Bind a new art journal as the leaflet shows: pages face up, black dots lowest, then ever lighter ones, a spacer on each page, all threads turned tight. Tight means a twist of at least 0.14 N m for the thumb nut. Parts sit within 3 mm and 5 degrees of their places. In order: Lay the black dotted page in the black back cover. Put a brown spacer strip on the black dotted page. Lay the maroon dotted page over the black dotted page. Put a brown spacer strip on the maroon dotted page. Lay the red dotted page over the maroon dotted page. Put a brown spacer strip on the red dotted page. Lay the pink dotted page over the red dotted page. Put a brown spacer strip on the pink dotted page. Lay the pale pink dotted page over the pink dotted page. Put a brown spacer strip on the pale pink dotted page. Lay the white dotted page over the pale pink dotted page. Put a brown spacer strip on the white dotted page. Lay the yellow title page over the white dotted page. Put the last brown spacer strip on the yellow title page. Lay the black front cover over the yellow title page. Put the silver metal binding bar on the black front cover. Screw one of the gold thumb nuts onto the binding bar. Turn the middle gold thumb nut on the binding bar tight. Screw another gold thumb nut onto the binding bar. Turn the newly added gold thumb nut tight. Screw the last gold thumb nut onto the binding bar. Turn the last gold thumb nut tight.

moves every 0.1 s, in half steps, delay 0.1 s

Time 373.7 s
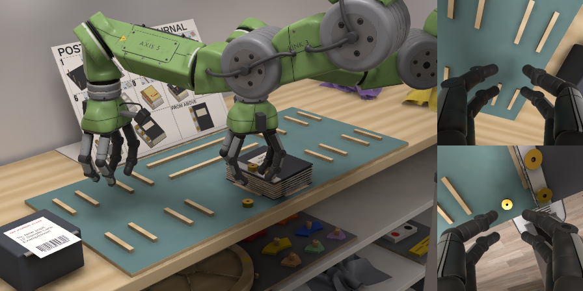C523 R513637541501600499595499530033t518476646i518525647m482524647r482476647e589583546 L447631533500600500451500413032t518524647i518476646m482476647r482524646e514568495

R501500498
hold
hold
R500498500500510500500
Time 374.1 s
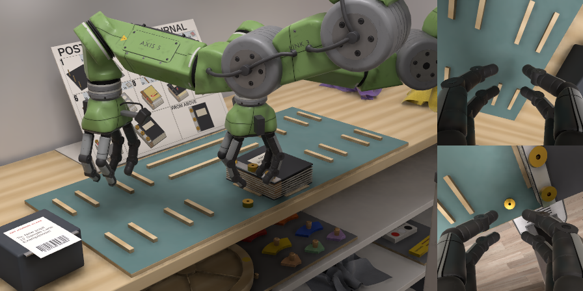C523 R512637540500600500595500530033t518476646i518525647m482524647r482476647e589583545 L447631533500600500451500413032t518524647i518476646m482476647r482524646e514568495

R497496500500526500500
R494496500499552502500
R492498501499570502500
R493500499500562500500
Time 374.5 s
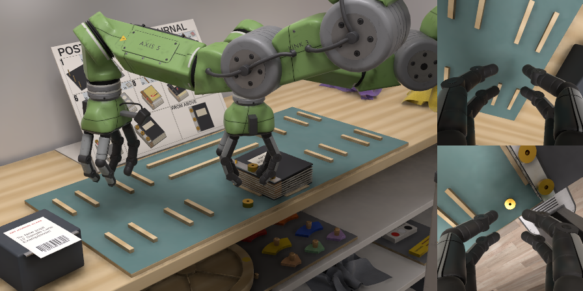C523 R511637540500600500600500504033t518476646i518525647m482524647r482476647e588583545 L447631533500600500451500413032t518524647i518476646m482476647r482524646e514568495

R497500500500540500500
R500498500500520500500
R503500500
hold
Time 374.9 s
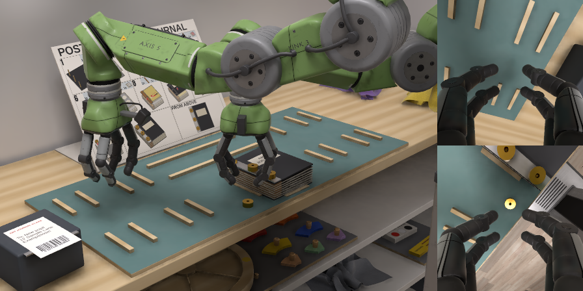C523 R510637540500600500598500478033t518476646i518525647m482524647r482476647e586584545 L447631533500600500451500413032t518524647i518476646m482476647r482524646e514568495

hold
R503516500e500514500
R503534500
R503548500
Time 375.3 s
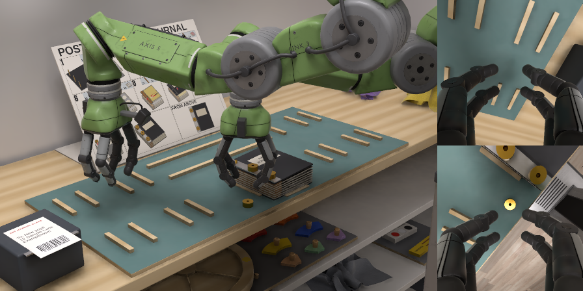C523 R510640540500600500598500479033t518476646i518525647m482524647r482476647e586584545 L447631533500600500451500413032t518524647i518476646m482476647r482524646e514569495

R503550500
R503548500
R503538500
R503522500
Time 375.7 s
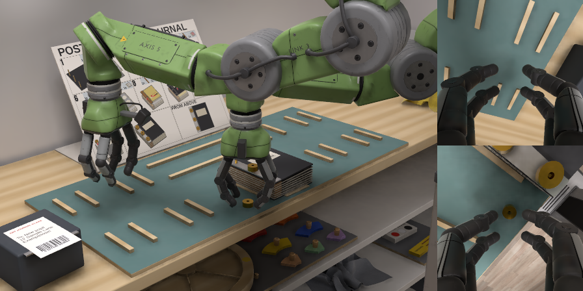C523 R510649540501600500598499479033t518476646i518525647m482524647r482476647e587587545 L447631533500600500451500413032t518524647i518476646m482476647r482524646e514569495

R503514500
R503506500
hold
Rm500499500
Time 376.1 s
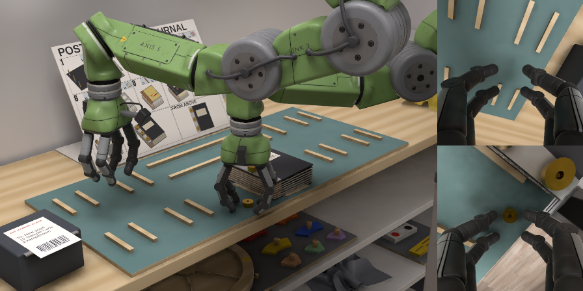C523 R510652540500600500598500479033t518476646i518524647m482524647r482476647e587588545 L447631533500600500451500413032t518524647i518476646m482476647r482524646e514569495

Ri500499500
Rt500502500i500497500m500497500r500503500
Rt500508500i500491500m500495500r500508500
Rt500510500i500495500m500495500r500505500
Rt500504500i500494500m500494500r500505500
Rt500503500i500493499m500495500r500505500
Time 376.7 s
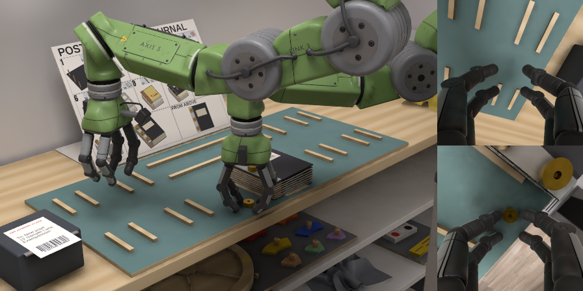C523 R510652540500600500598500479023t518484646i518523647m482520647r482481647e587588545 L447631533500600500451500413032t518524647i518476646m482476647r482524646e514569495

Rm500495500
Rt500502500i500493499m500496500
Ri500493499
Rt500503499i500492498m500495498r500505498
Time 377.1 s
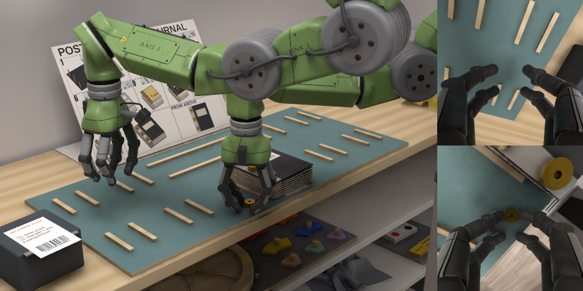C523 R510652540501600500598499479020t518485646i518521647m482515647r482486647e587588545 L447631533500600500451500413032t518524647i518476646m482476647r482524646e514569495

Rt500507497i500486495m500489495r500511495
Rt500511495i500483493m500486493r500515493
Rt500510496i500485494m500490496r500510496
R502498501i500485495
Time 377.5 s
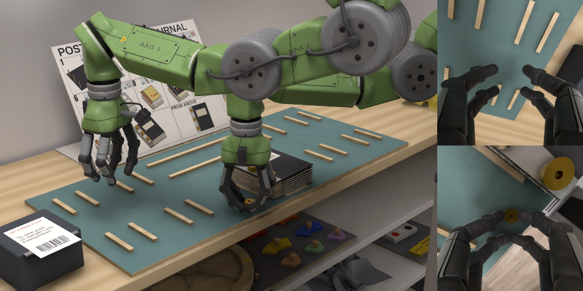C523 R510652540500600500598500479016t518486646i518518646m482506643r482494643e587588545 L447631533500600500451500413032t518524647i518476646m482476647r482524646e514569495

R503492500m500493498r500507498
R503482500
R503470500i500486495m500494498r500506498
R502458501t500508497i500488496m500496498r500504498
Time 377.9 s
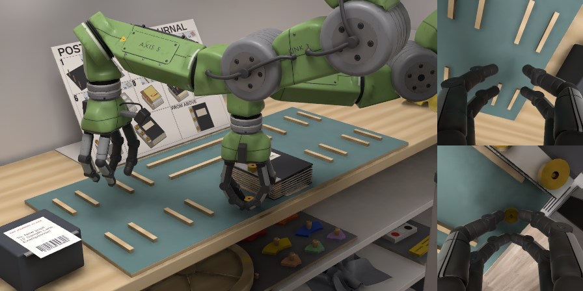C523 R510650540500600500598500479016t518486646i518518646m482506644r482494644e587588545 L447631533500600500451500413032t518524647i518476646m482476647r482524646e514569495

R500440500t500507498i500489497m500497499r500503499
R502430501t500506498i500490497m500498499r500502499
R501446517i500491497m500499499r500501499
R499470541500498500500t500505498i500493498m500500499r500499500
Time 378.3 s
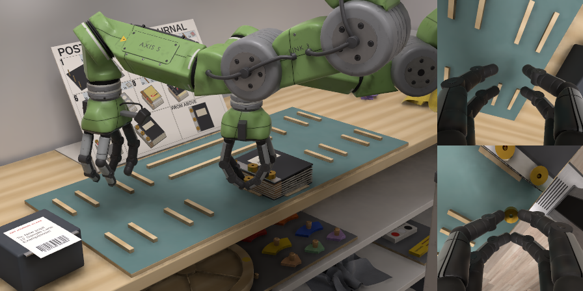C523 R510638541499600500598501479017t518486646i518518647m482507644r482494644e587586545 L447631533500600500451500413032t518524647i518476646m482476647r482524646e514569495

R495486580501496498500t500504498i500494498m500501500
R490488613500494500500t500504499m500501501r500499501
R489498633500494500500t500505498i500493498
R490510628t500506498i500491497m500498499r500502499
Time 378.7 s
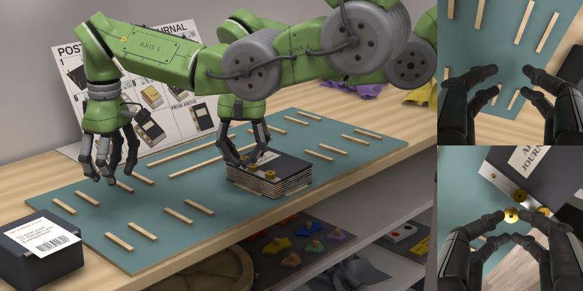C523 R508635559500600499598500482017t518486646i518518647m482508644r482492644e585584549 L447631533500600500451500413032t518524647i518476646m482476647r482524646e514569495

R493514597503496500500i500492497m500498499
R498512561t500505498m500499499r500501499
R499506528502498501500i500493498
Rr500499500
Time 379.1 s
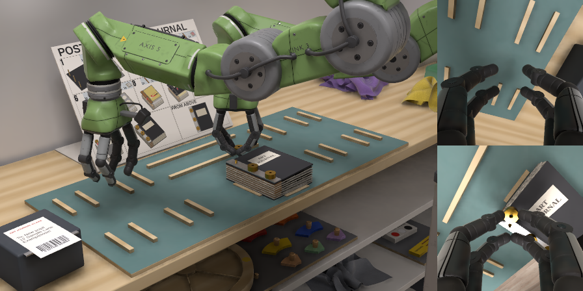C523 R507638577500600499599500484017t518486646i518518647m482508644r482493644e581582556 L447631533500600500451500413032t518524647i518476646m482476647r482524646e514569495

Rr500501500
Rt500506498i500492498m500499500
R503500497i500491497m500498499r500503499
R500500484r500502499
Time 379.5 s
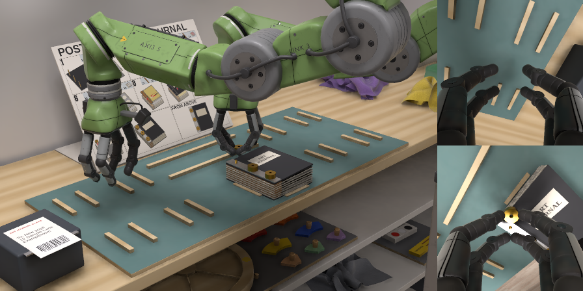C523 R507638577500600500599500484017t518486646i518519647m482508644r482493644e581582556 L447631533500600500451500413032t518524647i518476646m482476647r482524646e514569495

R496500470m500499500
R495500466t500505498i500492497r500501500
R496502470m500500501r500499500
R498502480t500504498i500493498
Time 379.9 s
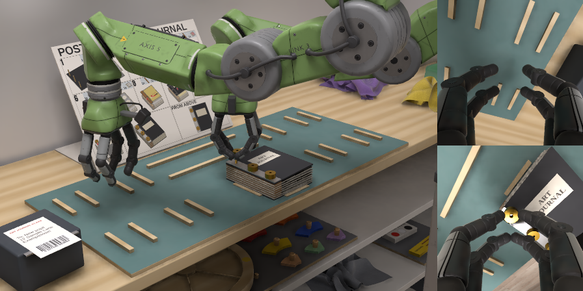C523 R505638572500600500599500484017t518486646i518518647m482508644r482493644e580583555 L447631533500600500451500413032t518524647i518476646m482476647r482524646e514569495

R501502490i500494498m500501500r500499500
R501504498
R503504500t500506498i500492498m500499499r500501500
R503506500t500508497i500490496m500496498r500504498
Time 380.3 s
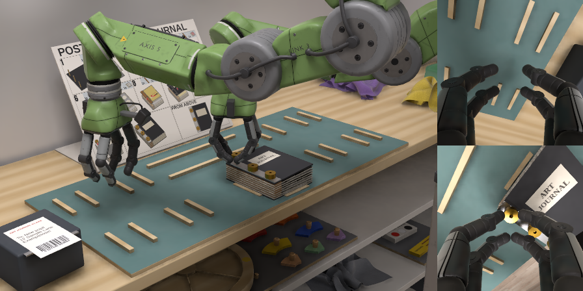C523 R505639570500600500599500484017t518486646i518519647m482508644r482492644e580583554 L447631533500600500451500413032t518524647i518476646m482476647r482524646e514569495

R503506500t500509497i500488496m500494498r500506498
R503506500t500508497m500495498r500505498
hold
R503504500t500506498i500489497m500497499r500503499
